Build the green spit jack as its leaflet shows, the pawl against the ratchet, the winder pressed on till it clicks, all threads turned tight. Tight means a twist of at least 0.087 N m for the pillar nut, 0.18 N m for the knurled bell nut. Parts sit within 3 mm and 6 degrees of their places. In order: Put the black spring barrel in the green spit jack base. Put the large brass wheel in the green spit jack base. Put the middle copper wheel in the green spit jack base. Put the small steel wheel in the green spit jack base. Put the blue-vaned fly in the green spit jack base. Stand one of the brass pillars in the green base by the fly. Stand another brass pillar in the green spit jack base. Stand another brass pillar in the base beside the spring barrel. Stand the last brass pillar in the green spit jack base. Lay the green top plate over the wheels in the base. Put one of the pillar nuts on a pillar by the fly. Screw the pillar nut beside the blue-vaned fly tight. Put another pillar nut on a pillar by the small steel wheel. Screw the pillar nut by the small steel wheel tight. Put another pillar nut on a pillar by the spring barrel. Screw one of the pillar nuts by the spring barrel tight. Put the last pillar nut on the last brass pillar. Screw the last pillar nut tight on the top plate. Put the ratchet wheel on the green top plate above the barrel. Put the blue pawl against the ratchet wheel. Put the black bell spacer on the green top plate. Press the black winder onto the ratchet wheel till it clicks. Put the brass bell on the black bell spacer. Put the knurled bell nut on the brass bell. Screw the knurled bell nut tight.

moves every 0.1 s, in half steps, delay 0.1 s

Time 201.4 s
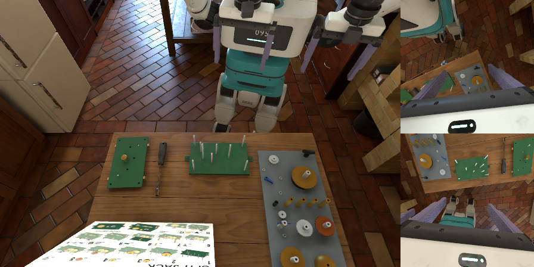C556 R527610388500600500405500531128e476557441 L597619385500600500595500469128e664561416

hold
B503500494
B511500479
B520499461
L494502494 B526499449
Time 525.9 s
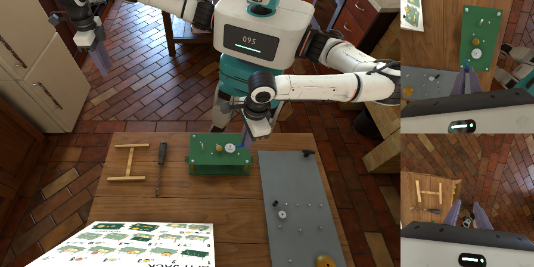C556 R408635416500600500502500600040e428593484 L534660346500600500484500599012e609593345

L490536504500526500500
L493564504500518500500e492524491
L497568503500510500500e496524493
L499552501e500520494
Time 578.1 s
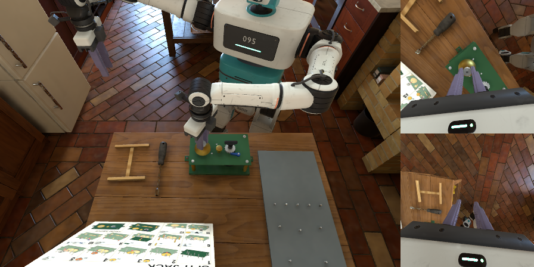C556 R408635416500600500502500600040e428593484 L497672354500600500568500573023e572605349

L500500500500606500500
L500500500500606500500
L500500500500606500500
L500500500500606500500
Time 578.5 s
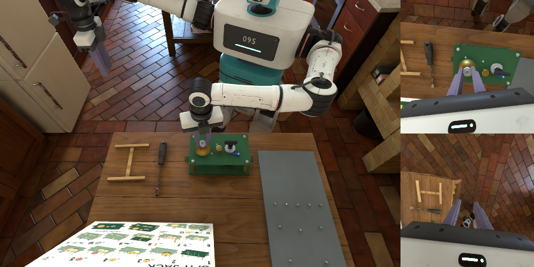C556 R408635416500600500502500600040e428593484 L497672354500600500600500501023e572607349

L500500500500606500500
L500500500500604500500
L500500500500604500500
L500500500500598500510
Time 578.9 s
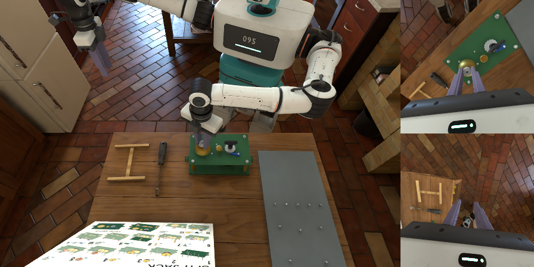C556 R408635416500600500502500600040e428593484 L497672354500600500570500428023e572608349

L500500500500562500500
L500500500500522500500
hold
hold
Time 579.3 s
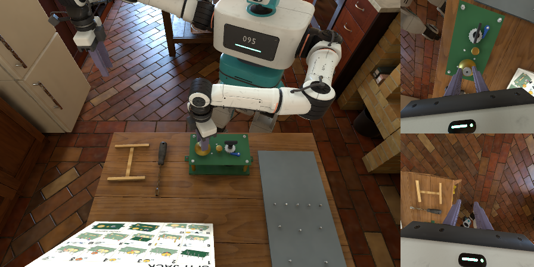C556 R408635416500600500502500600040e428593484 L497672354500600500538500408033e572609349

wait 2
L500500500500456500500e499490501
L500498500500410500500
L500498500500396500500
L501500501500396500500
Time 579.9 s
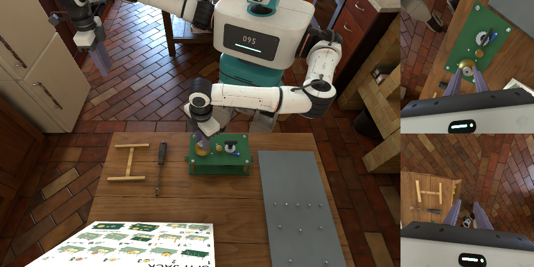C556 R408635416500600500502500600040e428593484 L497671354500600500574500433033e572607349

L500500500500394500500
L500500500500394500500
L500500500500396500500
L500500500500396500500
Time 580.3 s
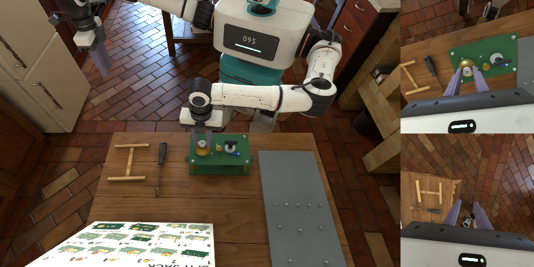C556 R408635416500600500502500600040e428593484 L497672354500600499600500506033e572606349

L500500500501394501500
L500500500501394501500e501488501
L500500500500396500500
L500500500500396500500
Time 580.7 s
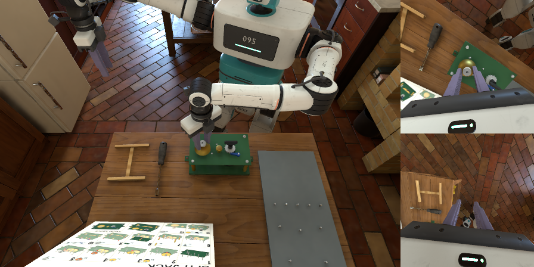C556 R408636416500600500502500600040e428593484 L497672353500600500564500577033e572604350

L500500500500394500500
L500500500500394500500
L500500500500396500500
L500500500500396500500
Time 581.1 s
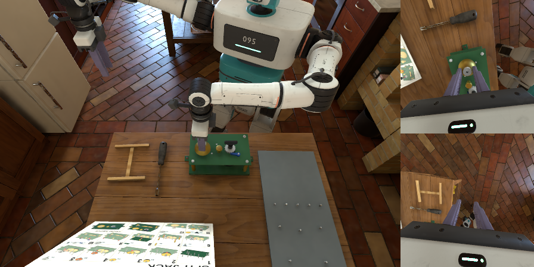C556 R408635416500600500502500600040e428593484 L497672354500600500489500599033e572602350

L500500500500396500500
L500500500500396500500e501482504
L500500500500394500500
L500498500500394500500
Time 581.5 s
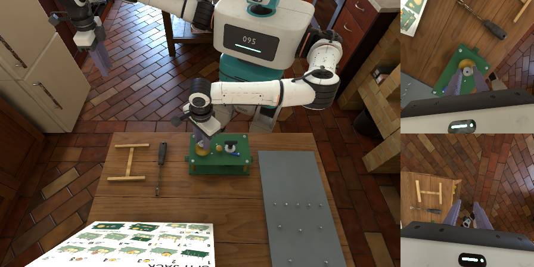C556 R408635416500600500502500600040e428593484 L497672353500600500421500561033e572599351

L500500500500396500500
L500500500500396500500
L500500500500394500500
L500500500500394500500
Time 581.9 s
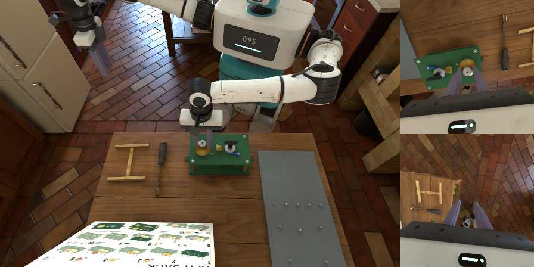C556 R408635416500600500502500600040e428593484 L497672354500600500401500486033e572596352

L500500500500396500500
L500500500500404500483
L500500500500440500500
L500500500500480500500
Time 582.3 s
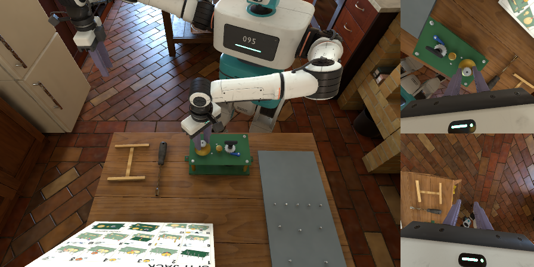C556 R408635416500600500502500600040e428593484 L497672354500600500436500423033e572594353

L500500500
L500500500500508500500
L500500500500544500500
L500500500500584500500
